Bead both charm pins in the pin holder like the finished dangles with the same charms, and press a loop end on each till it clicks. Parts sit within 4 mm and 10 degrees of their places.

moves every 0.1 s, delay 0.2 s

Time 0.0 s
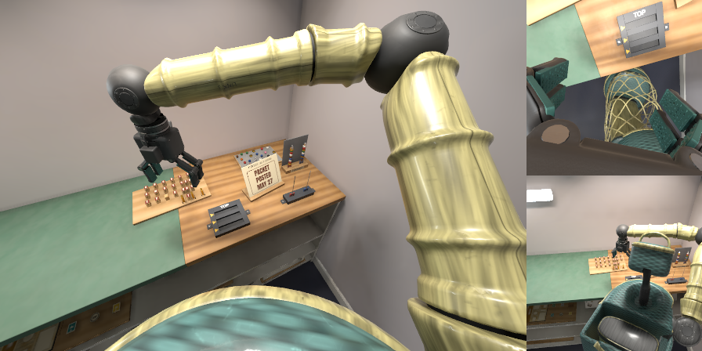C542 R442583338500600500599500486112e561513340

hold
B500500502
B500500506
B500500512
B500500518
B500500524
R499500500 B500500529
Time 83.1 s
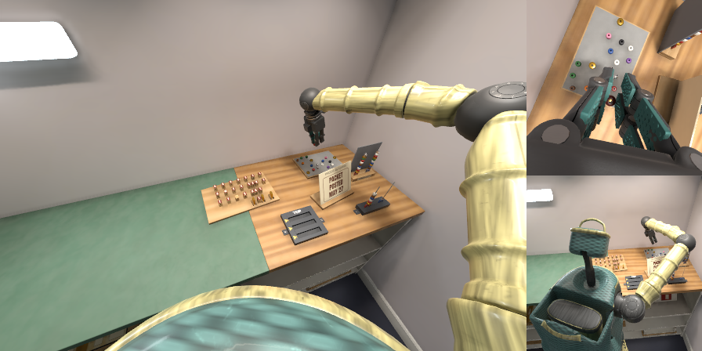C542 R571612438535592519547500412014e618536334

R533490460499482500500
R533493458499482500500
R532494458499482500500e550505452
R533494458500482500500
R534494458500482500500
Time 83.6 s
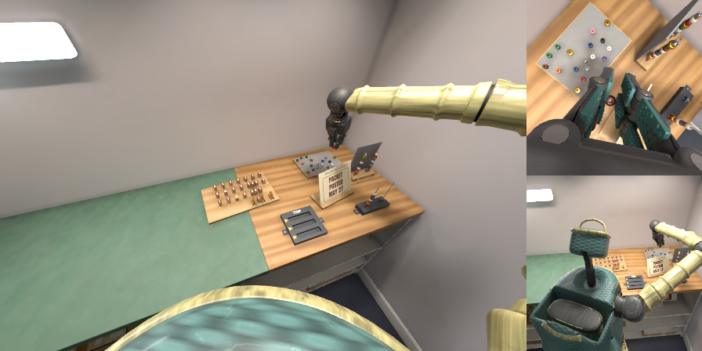C542 R587605418528591530573500431014e643530312

R533493458499483500500
R532496458499483500500
R532501458499482500500
R531509459499481500500
R529519463499482500500
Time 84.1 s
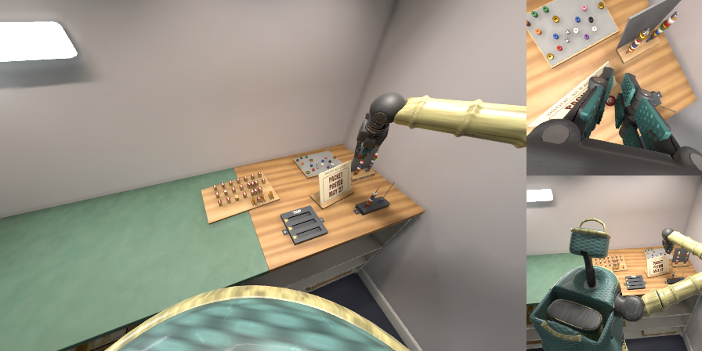C542 R605602395517591538591500459014e667535283

R524524469499484500500
R518524475499487500500
R513520481500490500500
R509514487500493500500
R505508492499496500500
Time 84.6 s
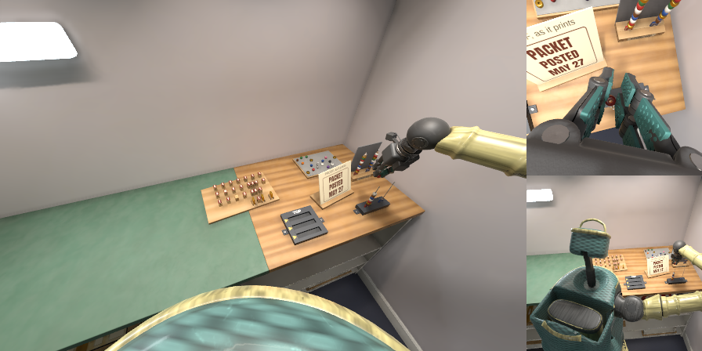C542 R618613378505591541599500488014e680549256

hold
hold
R499499500500500500500
hold
R500502499
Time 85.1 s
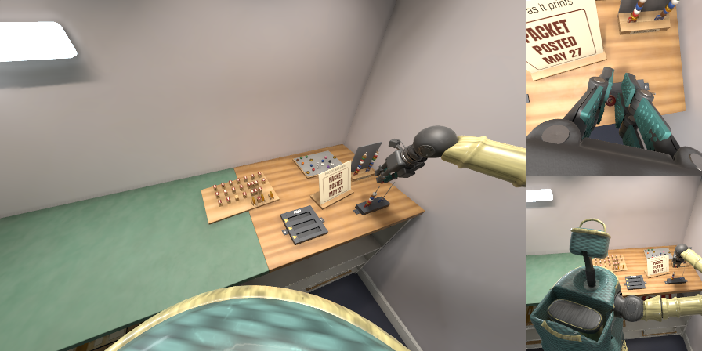C542 R620616375503591540600500493014e682553251

R500508497e502506497
R499510497e502508498
R499509498
R499506499
R499507499
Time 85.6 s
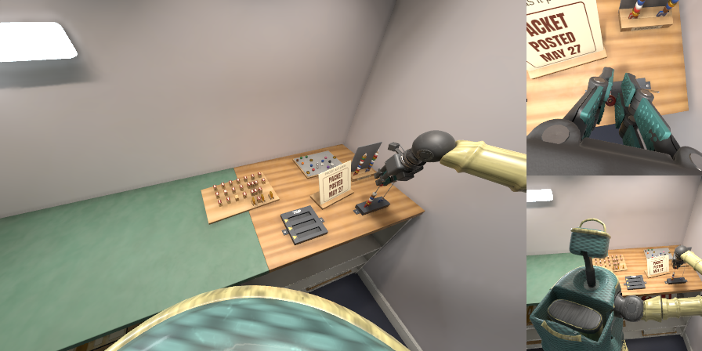C542 R620619374503591540600500493014e683555250

R499510499
R499516500
R499518500
R500515500
R499510499
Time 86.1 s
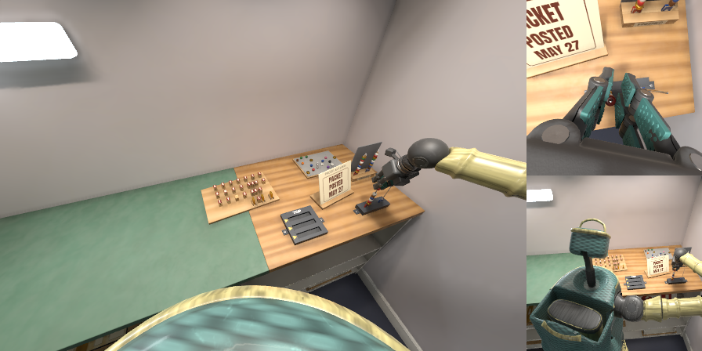C542 R620625374503591540600500493014e683556251

hold
R499500500
hold
hold
R499500500500500500510
hold
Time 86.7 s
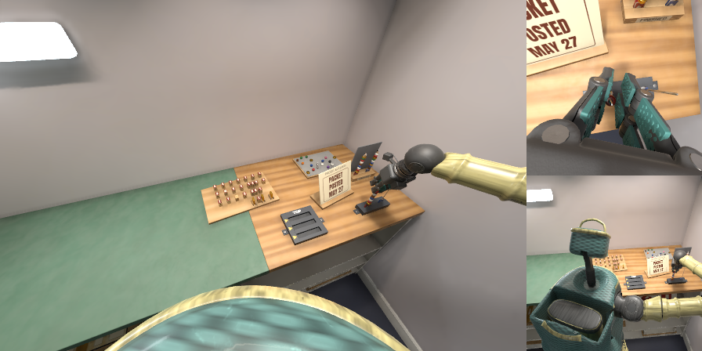C542 R620629374503591540600500493014e683557251

hold
hold
R500493500
R500483500
R498471502
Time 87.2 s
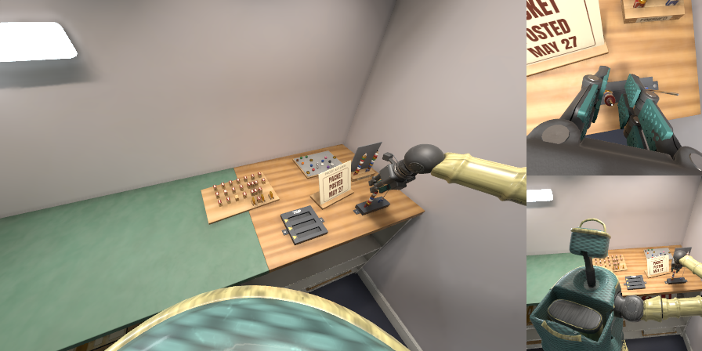C542 R620629374503591540600500493025e683557251

R496461506
R491456514500501500500
R486458524500503500500
R481463534500504499500e485475537
R478471541500504499500
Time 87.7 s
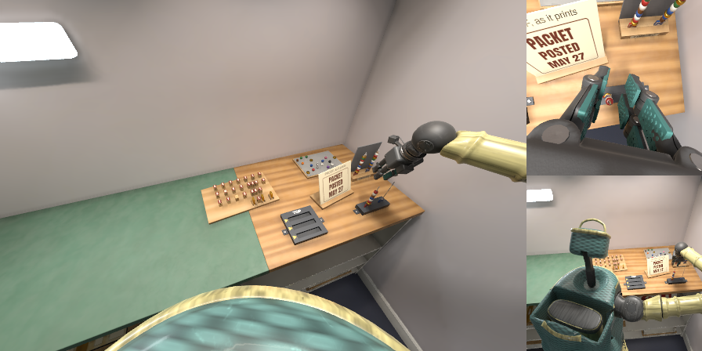C542 R617611378503591541600501492025e681552253

R476483544500504500500
R475497546500504500500
R474509547501504500500
R474516547501503500500
R474518547501503500500
